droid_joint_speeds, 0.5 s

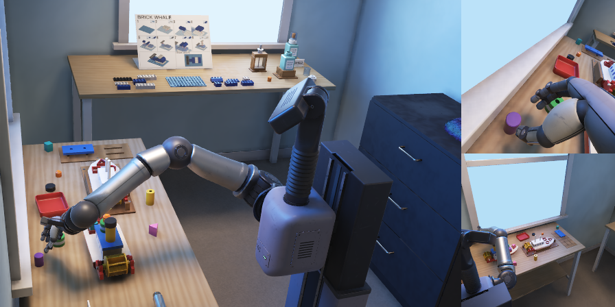R joints 120 14 27 68 94 63 -35, 670 -235 70, 46 0 -89, 0 -100 0, 37, tips 13 14 104, 20 64 106, 5 65 105, -8 34 56. Torso joints 624. Base. Camera 715 1089 1063, -35 -82 -46, -94 34 11

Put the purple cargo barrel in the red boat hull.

[-0.24, -0.07, 0.01, -0.27, 0.00, -0.05, -0.04, 0.69, 0.000, 0.014, 0.000, 0.000, -0.017, 0.000, 0.000, -0.013, 0.000, 0.000, 0.000, 0.000, 0.000, 0.000, 0.000, 0.000]
